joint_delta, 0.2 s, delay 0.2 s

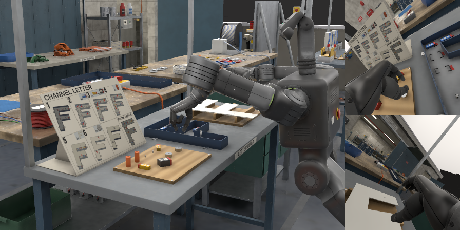R joints 68 88 -56 136 19 -70 80, 489 -395 159, 60 -22 -77, 72 -26 64, 86, tips 15 -4 124, 21 98 125, 4 97 125, -12 98 122, -28 98 106. L joints 129 43 -117 126 66 -80 104, 470 175 79, 5 1 -100, -95 -32 -5, 5, tips 15 -32 124, 16 -62 125, 6 -43 74, -10 -40 66, -22 -39 59. Torso joints 211. Base. Camera -293 1635 566, 46 -85 -25, -88 -48 1

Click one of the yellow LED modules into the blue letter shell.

R500500500500500500500501t500500500i500500500m500500500r500500500l500500500 L475530470388481516462501t500500500i500500500m500500500r500500500l500500500
